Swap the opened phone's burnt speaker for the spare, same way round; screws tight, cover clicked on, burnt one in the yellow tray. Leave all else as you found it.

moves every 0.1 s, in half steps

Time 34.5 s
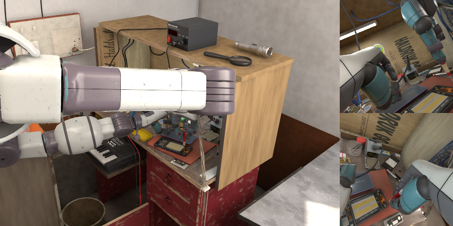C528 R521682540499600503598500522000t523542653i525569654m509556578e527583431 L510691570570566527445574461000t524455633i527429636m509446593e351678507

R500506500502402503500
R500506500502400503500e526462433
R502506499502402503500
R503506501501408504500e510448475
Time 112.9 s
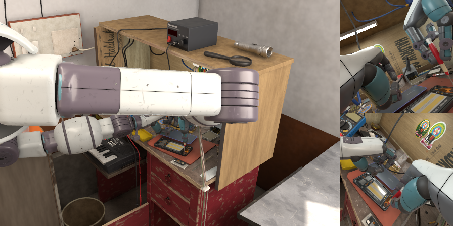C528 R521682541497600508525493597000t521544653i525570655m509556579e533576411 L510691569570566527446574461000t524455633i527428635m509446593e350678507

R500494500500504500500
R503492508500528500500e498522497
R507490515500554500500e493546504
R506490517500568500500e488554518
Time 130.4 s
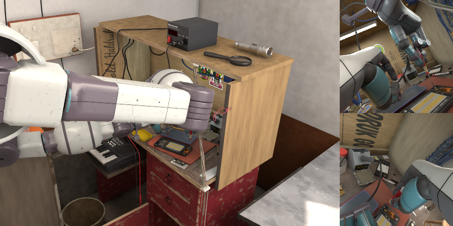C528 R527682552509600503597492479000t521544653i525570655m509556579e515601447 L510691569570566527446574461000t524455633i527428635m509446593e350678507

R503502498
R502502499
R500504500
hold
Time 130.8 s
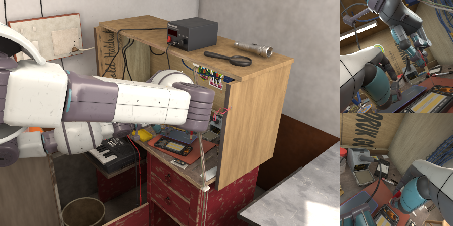C528 R528683552509600503597492479000t521544653i525570655m509556579e515601446 L510691569570566527445574461000t524455633i527428635m509446593e350678507

R500504500
R500504500
hold
hold
hold
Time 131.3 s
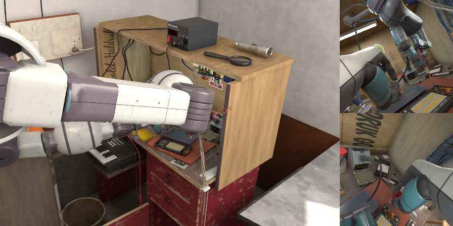C528 R528683552509600503597492479000t521544653i525570655m509556579e514601446 L510691569570566527445574461000t524455633i527428635m509446593e350678507

R500504500500476500500e517484479
R502504499500448500500
R503504498500424500500
R503504498499410503500e550466415
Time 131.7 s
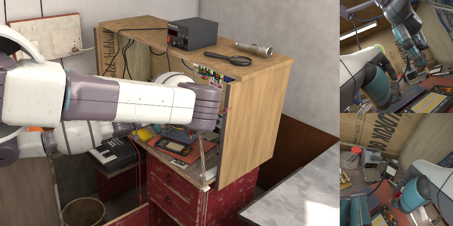C528 R528683552508600505599492509000t521544653i525570655m509556579e520597439 L509691569570566527446574461000t524455633i527428635m509446593e350678507

R504504499499402503500
R506504501502400503500e543460415
R504504502502400503500
R503504501501404504500e527452449
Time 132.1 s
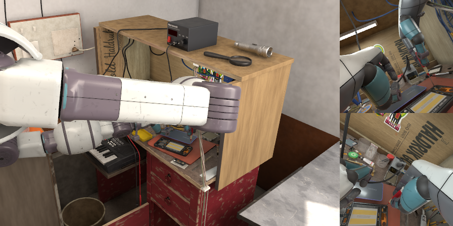C528 R529683553503600508571493570000t521544653i525570655m509556579e528589424 L509691569570566527445574461000t524455633i527428635m509446593e350678507

R503504501501418504500
R504504502502434503500e511446498
R504506502502444503500
R506502501502460503500t503513496
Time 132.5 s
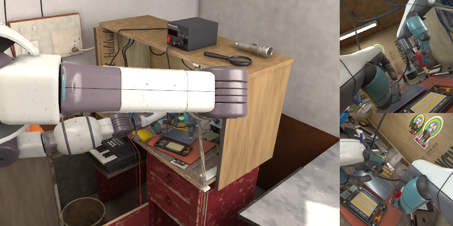C528 R528683553499600508533493594000t521544653i525570655m509556579e530578422 L509692569570566527445574461000t524455633i527428635m509446593e350678507

hold
R500498500
R500494500
R499494498500514500500
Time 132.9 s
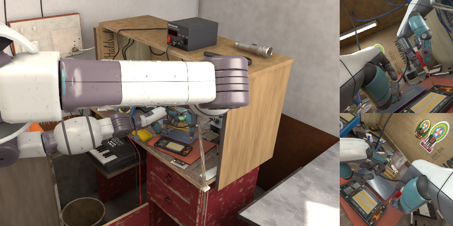C528 R529682553497600508521493597000t522544653i525570655m509556579e531574424 L510692569570566527445574461000t524455633i527428635m509446593e350678507

R497496499500536500500
R496500498500550500500e498554482
R499498498501554497500
R497496499501568497500e488546510
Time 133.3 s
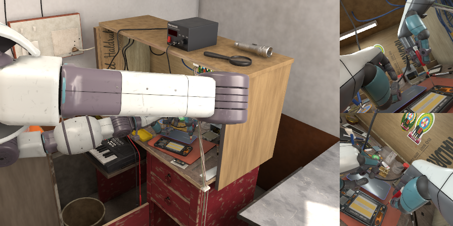C528 R529681553499600509549493587000t522544653i525570655m509556579e530583420 L510691569570566527446574461000t524455633i527428635m509446593e350678507

R494502499501590497500e479552537
R494500499501606497500
R493500500499612496500e457546588
R496500501499614496500
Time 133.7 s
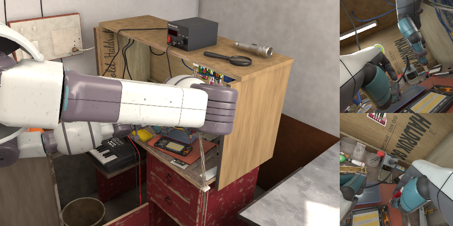C528 R528682552503600509589494545000t522544653i525570655m509556579e525593430 L510692569570566527445574461000t524455633i527428635m509446593e350678507

R494500502497612495500e434540612
R493504500495586496500
R494500502495542496500
R499500498496512498500
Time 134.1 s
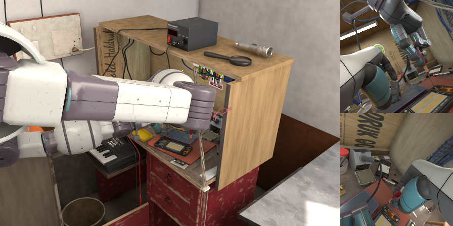C528 R528682552508600504598493479000t522544653i525570655m509556579e515600446 L510692570570566527446574461000t524455633i527428635m509446593e350678507

hold
hold
hold
R499502503
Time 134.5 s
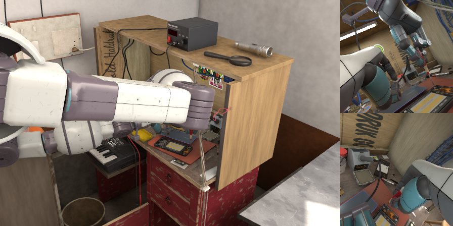C528 R528682551509600503597492479000t522544653i525570655m509556579e515600446 L510691569570566527445574461000t524455633i527428635m509446593e350678507

R501504502
R500506500
hold
R500504500
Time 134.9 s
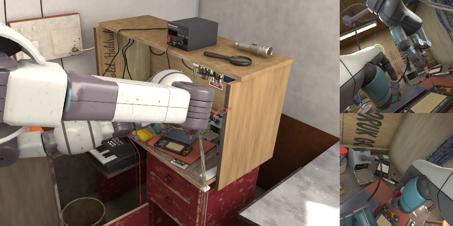C528 R528683552509600503597492479000t522544653i525570655m509556579e515600447 L510691569570566527445574461000t524455633i527428635m509446593e350678507

R500504500
hold
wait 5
L502500499
R502504499
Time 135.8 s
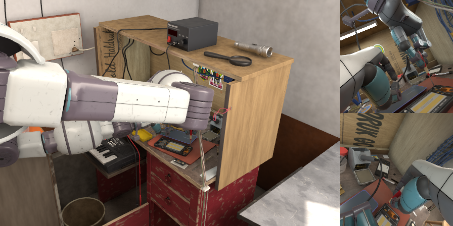C528 R528683552509600503597492479000t522544653i525570655m509556579e515600447 L510691569570566527446574461000t524455633i527428635m509446593e350678507

hold
hold
R500504500500476500500
R502504499500450500500e534476454
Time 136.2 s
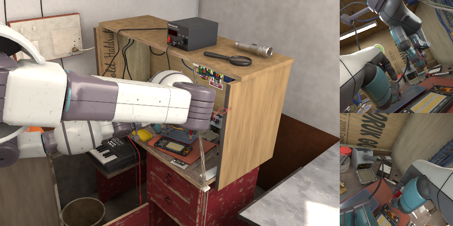C528 R528683552509600504599492489000t522544653i525570655m509556579e515600445 L510692569570566527446574461000t524455633i527428635m509446593e350678507

R503504498501424502500
R504504499501410502500e552464414
R504504499501402502500
R504504499499402503500e541460416 L501500502
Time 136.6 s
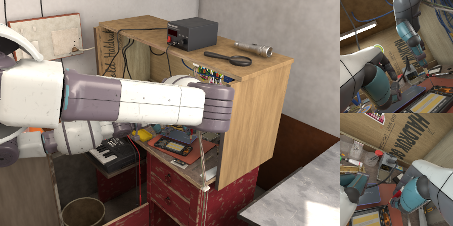C528 R528683552506600507587492549000t522544653i525570655m509556579e525593431 L510691569570566527446574461000t524455633i527428635m509446593e350678507

R503504501501400504500
R504504502501404504500e527450449
R503504501503418505500
R504504502503434505500e511446498
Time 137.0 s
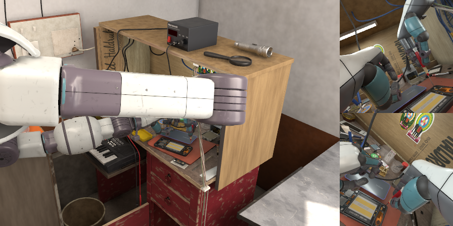C528 R528683553500600508543493590000t522544653i525570655m509556579e530583421 L510691569570566527445574461000t524455633i527428635m509446593e350678507

R503506501502444503500
R506504501501460502500
hold
hold
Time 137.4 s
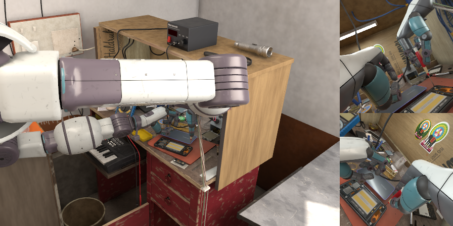C528 R529683553498600509521492597000t522544653i525570655m509556579e530574424 L510691569570566527446574461000t524455633i527428635m509446593e350678507

R500504500
hold
R500500500
R500496500
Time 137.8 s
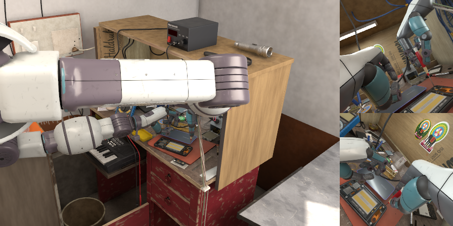C528 R529683553497600509521492597000t522544653i525570655m509556579e530574424 L510691569570566527445574461000t524455633i527428635m509446593e350678507

R497496499500514500500 L500500500
R497496499500536500500e503540479
R495500496500550500500
R499496498502554499500
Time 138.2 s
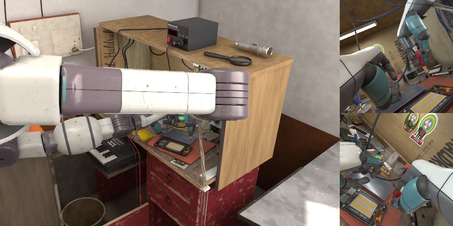C528 R528682553498600509545493589000t522544653i525570655m509556579e531580421 L510691569570566527445574461000t524455633i527428635m509446593e350678507

R497496499501568497500e488550508
R494500499501590497500t501513496e476550537
R493502500501606497500e467550567
R493500500501612497500
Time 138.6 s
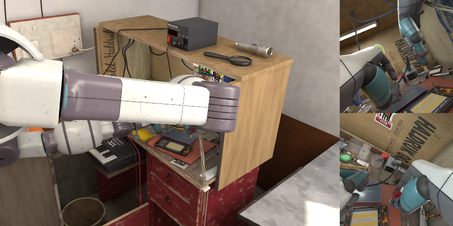C528 R529681552503600509589493545000t522544653i525570655m509556579e527590426 L510691569570566527446574461000t524455633i527428635m509446593e350678507

R493502500498612497500e444546605
R494502502496612498500
R494500502495586496500e443528592
R493506500495544496500
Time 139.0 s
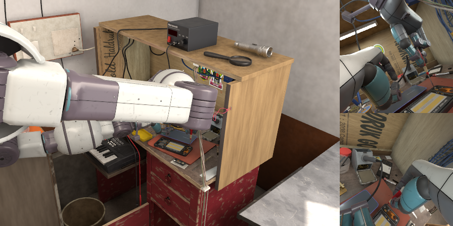C528 R528682552508600504598493480000t522544653i525570655m509556579e516599444 L510692569570566527445574461000t524455633i527428635m509446593e350678507

hold
hold
R501500497
hold
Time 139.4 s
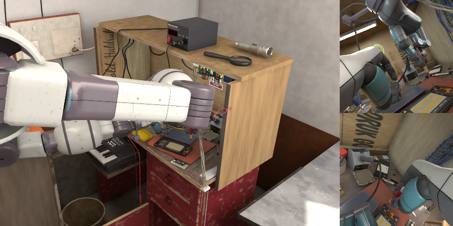C528 R528682552509600503597492479000t522544653i525570655m509556579e515599447 L510691569570566527445574461000t524455633i527428635m509446593e350678507

hold
R500502500 L498502501
hold
hold
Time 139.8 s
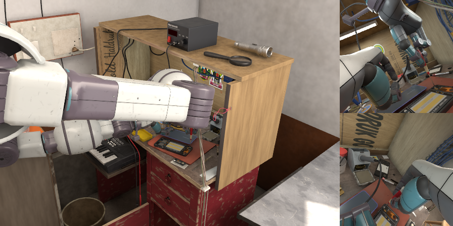C528 R528682552509600503597492479000t522544653i525570655m509556579e515599447 L510692569570566527445574461000t524455633i527428635m509446593e350678507

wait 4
R499502498
R499504498
R500506500
hold
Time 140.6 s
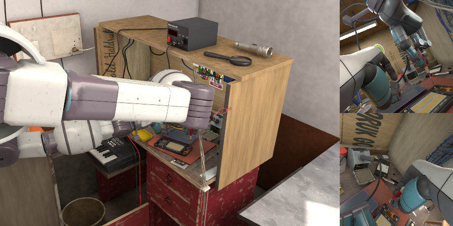C528 R528683551509600503597492479000t522544653i525570655m509556579e515600447 L510692569570566527445574461000t524455633i527428635m509446593e350678507

hold
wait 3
L502498499
hold
hold
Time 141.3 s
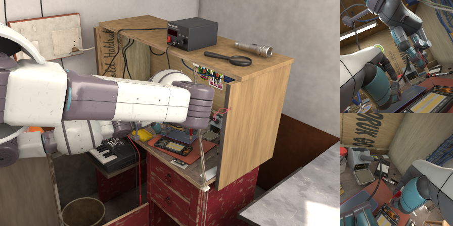C528 R528683551509600503597492479000t522544653i525570655m509556579e515600447 L510691569570566527446574461000t524455633i527428635m509446593e350678507

hold
R500502500500476500500
R500502500500448500500
R503502498501424502500e547468429
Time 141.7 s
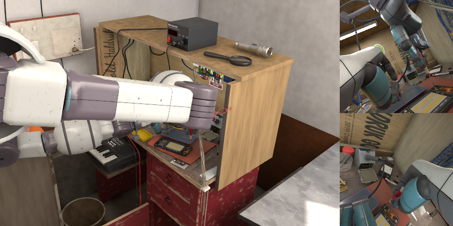C528 R528683552509600504600491495000t522544653i525570655m509556579e518598443 L510691569570566527446574461000t524455633i527428635m509446593e350678507

R504504499501410502500
R504502499501404502500e548460412
R501504502499402503500
R501504502501400504500e534458428
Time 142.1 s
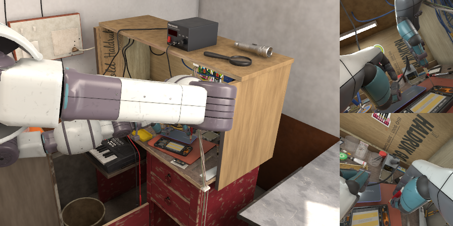C528 R528683552506600507587492549000t522544653i525570655m509556579e526590427 L510691569570566527445574461000t524455633i527428635m509446593e350678507

R503504501501402504500
R504504499502416503500e519448471
R504504502503432505500
R502504503502444506500
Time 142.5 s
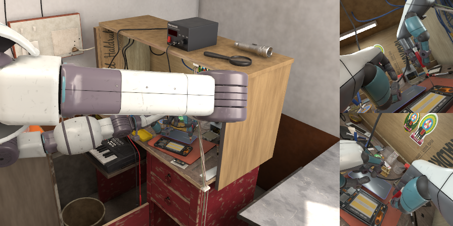C528 R528683553500600508537493593000t522544653i525570655m509556579e530580422 L510691569570566527445574461000t524455633i527428635m509446593e350678507

R504502502502462503500e498446523
R503500501
R500496500
R500494500
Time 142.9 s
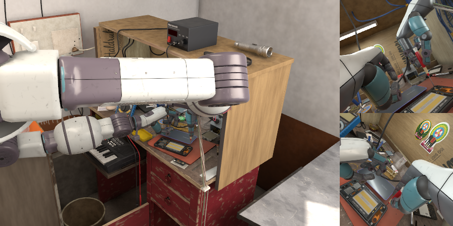C528 R528682553497600509521492597000t522544653i525570655m509556579e530573424 L510691569570566527445574461000t524455633i527428635m509446593e350678507

R499494498500518500500e504530481
R496496498500540500500
R496500498500554500500
R500494500502560499500
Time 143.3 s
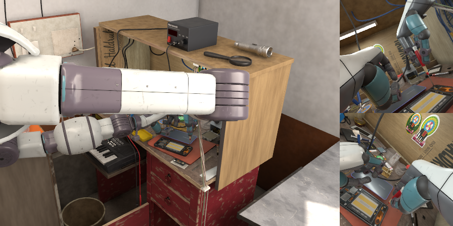C528 R528682553498600509542493590000t521544653i525570655m509556579e531582420 L510691569570566527445574461000t524455633i527428635m509446593e350678507

R497498499501576497500e485552517
R494502499501596497500e476552547
R494498502501608497500e464548576
R496500501499612496500
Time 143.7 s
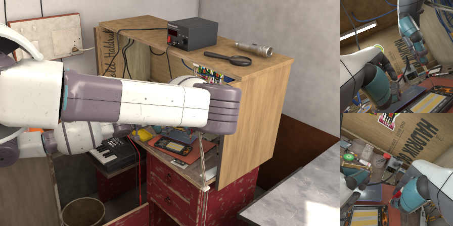C528 R528681552503600509587493549000t521544653i525570655m509556579e526592427 L510691569570566527445574461000t524455633i527428635m509446593e350678507

R496502501498614497500e439544609
R493504500498608497500
R494500502497574495500
R496502501495532496500
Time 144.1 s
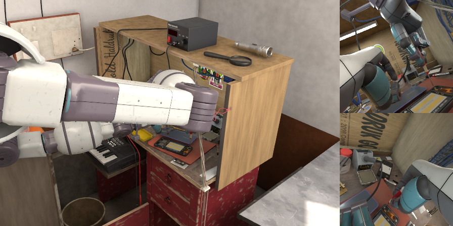C528 R527682552508600505598493482000t521544653i525570655m509556579e516600444 L510691569570566527446574461000t524455633i527428635m509446593e350678507

hold
hold
R499502498
hold
